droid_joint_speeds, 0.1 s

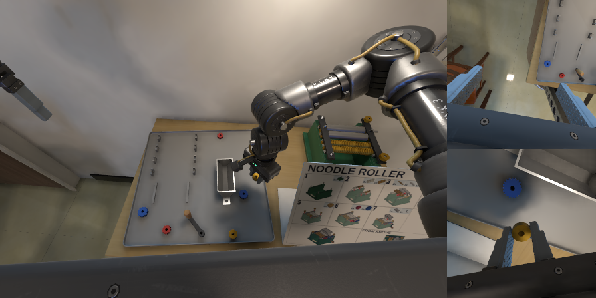R joints 90 17 -115 120 -68 -12 68, 396 -131 86, 0 0 -100, 83 56 0, 26. L joints 151 50 -135 118 -80 34 136, 421 400 396, 0 0 -100, -17 -98 0, 110. Torso joints 805. Base. Head -3 56. Camera 122 -4 669, 56 -3 -83, -5 -100 0

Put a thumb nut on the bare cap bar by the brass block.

[0.24, 0.46, 0.00, -0.38, 0.03, 0.36, 0.09, 0.99, -0.01, -0.01, 0.01, 0.01, 0.01, 0.00, 0.02, 0.00, 0.003, 0.000, 0.000, 0.00, 0.00, 0.00]
